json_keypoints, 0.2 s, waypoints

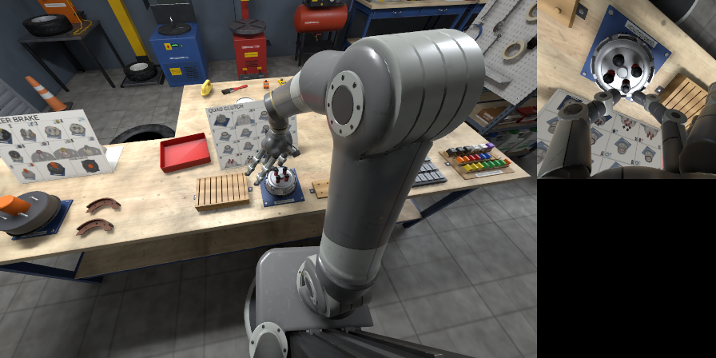R 503 100 151, 0 0 -100, -59 80 0, 18, tips 0 -22 176, 30 125 157, 0 19 178, -30 124 157. Camera 12 154 745, 58 -2 -82, -4 -100 0
{"arm": {"points": [503.5, 100.0, 271.4, 514.3, 84.8, 151.3, 491.9, 115.1, 151.4], "thumb": [0.0, -21.7, 175.8], "index": [30.3, 124.5, 156.9], "middle": [0.0, 19.3, 177.8], "ring": [-30.3, 124.5, 157.3]}}

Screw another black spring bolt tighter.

{"arm": {"points": [503.6, 100.1, 257.3, 516.0, 85.3, 137.4, 492.5, 114.8, 137.2], "thumb": [0.0, -22.4, 175.7], "index": [30.3, 124.6, 156.9], "middle": [0.0, 18.5, 177.7], "ring": [-30.3, 124.4, 157.4]}}
